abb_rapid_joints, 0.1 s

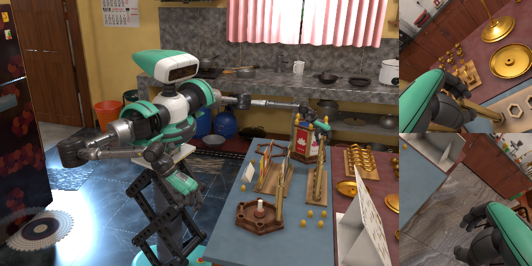R joints 101 104 -88 122 92 -63 3, 397 -400 331, 0 0 -100, 96 26 0, 34, tips 15 22 124, 24 71 125, 6 72 125, -10 40 66, -21 39 60. L joints 53 65 -42 59 64 -51 9, 574 605 201, 3 4 -100, -94 -34 -5, 18, tips 16 -29 125, 21 -65 126, 4 -60 127, -10 -41 66, -22 -39 60. Torso joints 314. Base. Camera 982 -1200 1031, -51 76 -40, 84 55 -2
T_ROB_R: MoveAbsJ [101.1,104.4,-87.6,121.7,91.9,-62.7,2.6], vmax, fine, tool0;
T_ROB_R: g_MoveTo 34.0;
T_ROB_R: Set_thumb [15.4,22.2,124.1];
T_ROB_R: Set_index [23.6,70.9,125.3];
T_ROB_R: Set_middle [6.2,71.5,125.4];
T_ROB_R: Set_ring [-9.9,40.1,66.2];
T_ROB_R: Set_little [-21.2,39.1,59.8];
T_ROB_L: MoveAbsJ [52.7,64.8,-41.7,59.3,63.5,-51.3,9.4], vmax, fine, tool0;
T_ROB_L: g_MoveTo 18.0;
T_ROB_L: Set_thumb [16.3,-29.3,125.4];
T_ROB_L: Set_index [21.0,-64.7,125.5];
T_ROB_L: Set_middle [4.1,-59.7,127.3];
T_ROB_L: Set_ring [-9.7,-40.6,66.0];
T_ROB_L: Set_little [-21.6,-39.1,59.8];
Set_torso [313.7];
Set_base [0.0,0.0,0.0];

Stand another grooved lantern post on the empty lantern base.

T_ROB_R: g_MoveTo 34.7;
T_ROB_R: Set_thumb [15.4,22.1,124.1];
T_ROB_R: Set_index [23.6,70.8,125.3];
T_ROB_R: Set_ring [-9.9,40.0,66.4];
T_ROB_R: Set_little [-20.5,39.0,59.2];
T_ROB_L: MoveAbsJ [54.3,65.2,-41.4,60.0,63.3,-53.9,8.6], vmax, fine, tool0;
T_ROB_L: g_MoveTo 2.3;
T_ROB_L: Set_thumb [15.2,-37.0,123.4];
T_ROB_L: Set_index [21.0,-64.6,125.5];
T_ROB_L: Set_middle [4.3,-54.8,125.5];
T_ROB_L: Set_ring [-9.7,-40.8,66.1];
T_ROB_L: Set_little [-21.3,-38.6,59.1];
Set_base [0.0,-0.1,0.0];
